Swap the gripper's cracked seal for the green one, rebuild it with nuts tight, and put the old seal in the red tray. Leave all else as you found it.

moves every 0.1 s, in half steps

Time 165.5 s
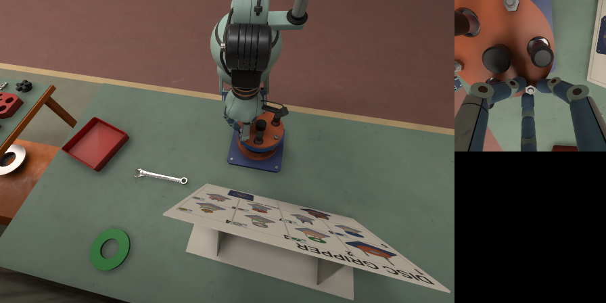C561 R509623330500600499420499440016t500485646i512512646m484505646e517516405

R500500500t500496501m497502501
R500496500500492500500m497502501
R500496500500456500500t500497501
R500498500500416500500t500500501i500498500m501501500
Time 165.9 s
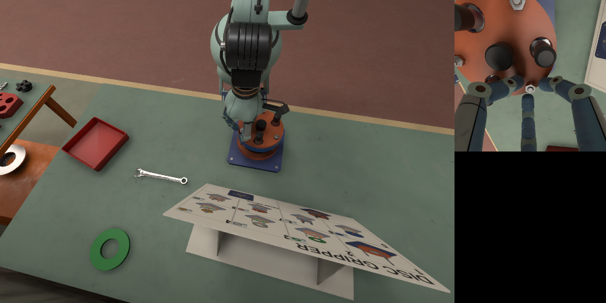C561 R509623330500600499429499430023t500481647i514513646m482507647e517516405

R500500500500398500500t500501500i500497500m503501500
R500500500500396500500i500496500m503501500
R499500502499396502500
R500500500500396500500
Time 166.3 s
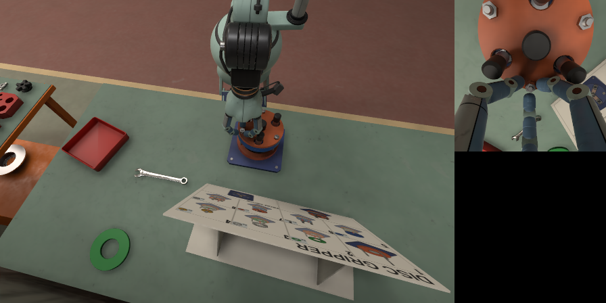C561 R509623330500600499498499400018t500482647i512510646m484508647e517516405

R502502501500396500500i503499501
R500502500500402500500
R500500500500440500500
Rm500501500
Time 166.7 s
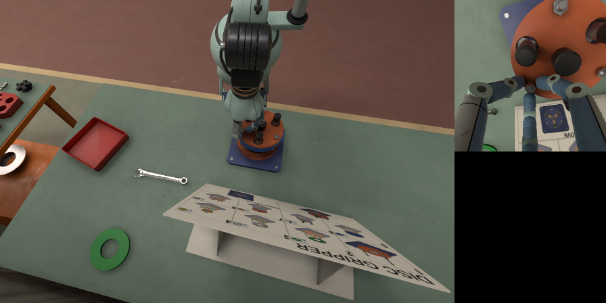C561 R509623330500600499559499419019t500483647i515509647m484508647e517516405

hold
R500500500500500500500t500505500i496497500m505498500
hold
Rt500505500i495497500
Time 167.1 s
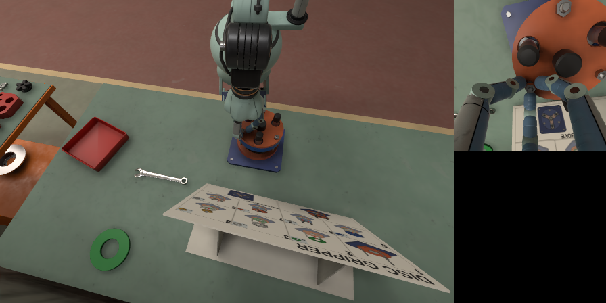C561 R509623330500600499560499420013t500486647i513507647m487507647e517516405

Rt500505500i495497500m505497500
Rt500502499i498499499m502499499
Rt500504497i494497496m506496496
R500500500500508500500t500507496i491495494m510494494
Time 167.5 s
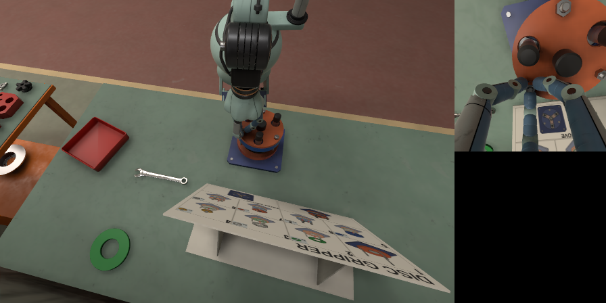C561 R509623330500600499560499420009t500488646i511506647m489506647e517516405

R500500500500546500500m509495495
R500500500500586500500
R500498500500604500500t500506497
R500498500500608500500
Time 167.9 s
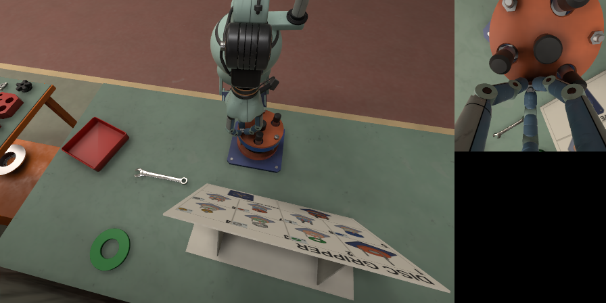C561 R509623330500600499501499400009t500488646i511506647m489507647e517516405

R500500500500608500500m508494495
R500500500500610500500
R500498500500610500500
R500498500500608500500
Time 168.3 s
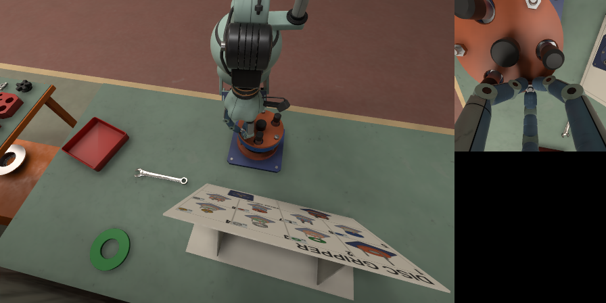C561 R509623329500600499427499431009t500488646i511506647m489507646e517516405

R500498500500608500500
R500498500500608500500
R500498500500608500500
R499498502500608500500
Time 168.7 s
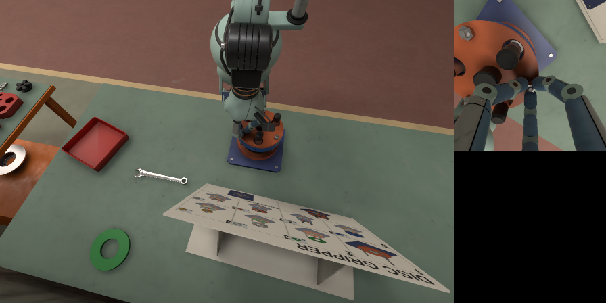C561 R509623329500600499400500506009t500488646i511505647m489507646e517516405

R499498502500610500500
R500498500500610500500
R502498501500610500500i491497495m507494496
R502498501500608500500
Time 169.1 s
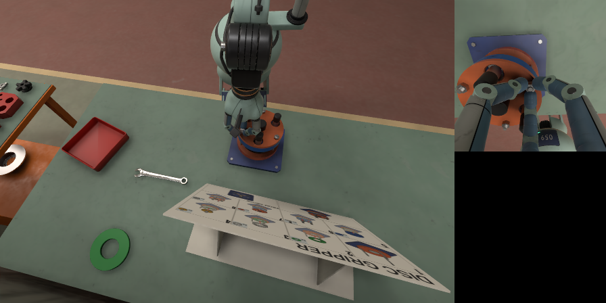C561 R509623329500600499436501577009t500488646i511506647m490506646e517516405

R500498500500608500500
R499498502500602500500
R502498501500564500500
R502498501500524500500
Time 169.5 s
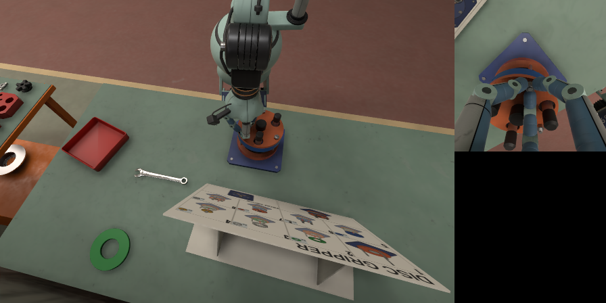C561 R509623329500600499490501600009t500488646i511506646m489506646e517516405

hold
hold
R500498500500456500500i491497496m506495496
R500498500500412500500m507495496
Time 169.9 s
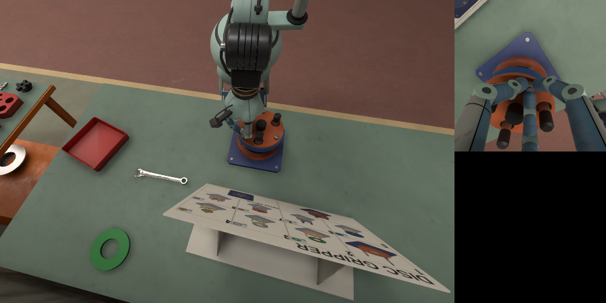C561 R509623329500600499478501597009t500488646i511506646m489505646e517516405

R502498501500398500500
R501498503500398500500i492495496
R501498503500396500500
R499498502500396500500
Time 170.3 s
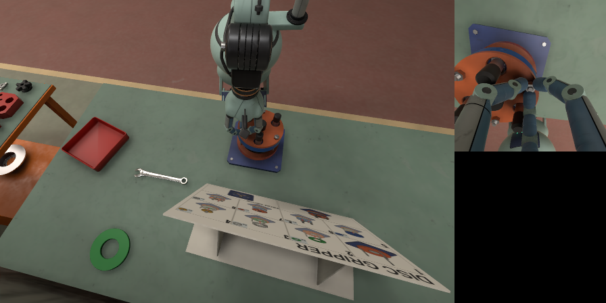C561 R509623329500600499411500545009t500488646i511507647m489505646e517516405

R500498500500396500500
R500498500500396500500
R501498503500396500500
R499498502500394500500
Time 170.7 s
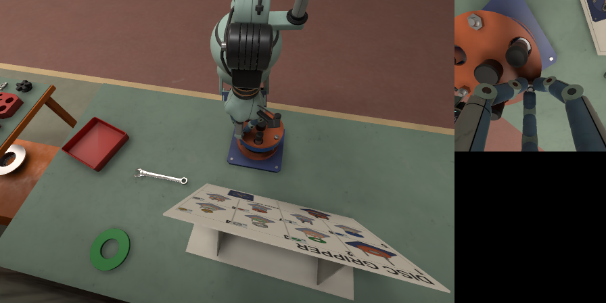C561 R509623329500600499405499469009t500488646i510507647m489505647e517516405

R499498502500396500500i492494495m509497495
R500498500500396500500
R500498500500396500500
R500498500500396500500
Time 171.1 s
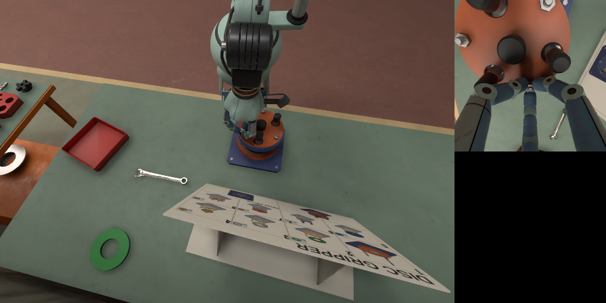C561 R509623329500600499446499416009t500488646i510506646m489506646e517516405

R500498500500396500500
R500498500500396500500
R500498500500396500500
R500498500500396500500
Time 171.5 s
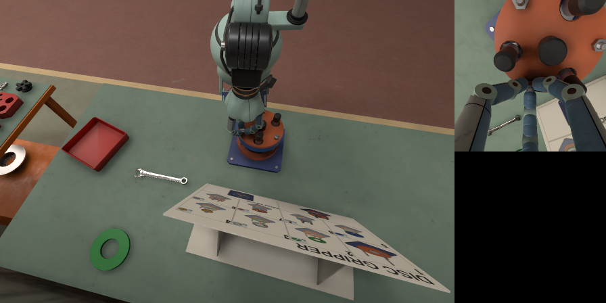C561 R509623330500600499531499405009t500488646i510506646m489506646e517516405

R500498500500396500500
R500498500500396500500
R500496500500396500500
R500498500500396500500
